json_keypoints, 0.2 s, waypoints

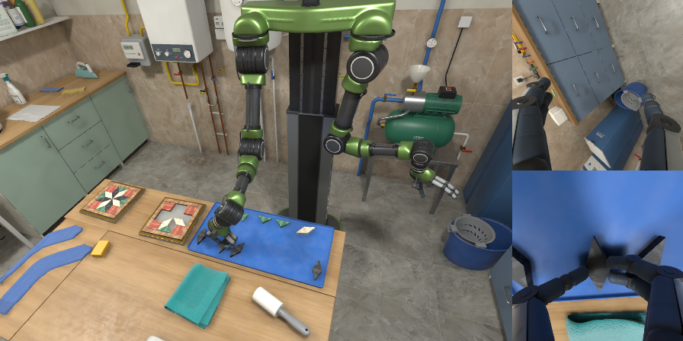R 578 -239 864, 1 0 -100, 2 100 0, 23, tips 0 -20 129, 12 20 130, -12 20 130. L 156 585 952, 17 68 -71, -48 -58 -66, 126, tips 0 75 145, 12 -74 147, -12 -74 147. Base. Camera 1182 211 1874, -70 -30 -65, -32 94 -9
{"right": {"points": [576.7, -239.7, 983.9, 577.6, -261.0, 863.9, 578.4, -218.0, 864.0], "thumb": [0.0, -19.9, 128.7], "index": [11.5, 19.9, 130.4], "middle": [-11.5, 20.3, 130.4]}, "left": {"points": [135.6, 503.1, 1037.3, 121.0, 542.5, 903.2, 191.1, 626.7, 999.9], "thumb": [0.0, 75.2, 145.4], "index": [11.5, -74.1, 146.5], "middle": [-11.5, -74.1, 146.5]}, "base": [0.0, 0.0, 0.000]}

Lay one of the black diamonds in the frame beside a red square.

{"right": {"points": [576.8, -239.8, 994.9, 577.8, -253.5, 874.8, 578.3, -225.5, 874.9], "thumb": [0.0, -12.6, 125.4], "index": [11.5, 13.9, 128.1], "middle": [-11.5, 14.3, 128.0]}, "left": {"points": [135.5, 503.2, 1037.2, 121.0, 542.6, 903.2, 191.1, 626.7, 999.9]}, "base": [0.1, 0.1, 0.000]}
